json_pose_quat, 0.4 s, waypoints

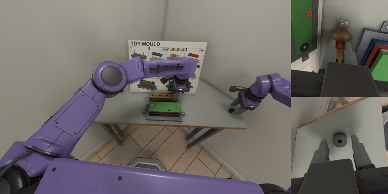R 476 -458 858, 0 0 -100, -99 14 0, 47. L 528 -125 875, 0 0 -100, -100 -6 0, 17. Base. Camera 121 7 1422, 56 6 -83, 11 -99 0
{"right": {"position": [0.476, -0.458, 0.858], "rotation": [0.002, 0.657, -0.754, 0.000], "gripper": 0.047}, "left": {"position": [0.528, -0.125, 0.875], "rotation": [0.002, 0.729, -0.684, -0.001], "gripper": 0.017}, "base": [0.000, 0.000, 0.000]}

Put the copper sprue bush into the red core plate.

{"right": {"position": [0.476, -0.458, 0.859], "rotation": [0.001, 0.659, -0.752, 0.000]}, "left": {"position": [0.507, -0.117, 0.935], "rotation": [0.000, 0.730, -0.683, -0.002], "gripper": 0.000}}
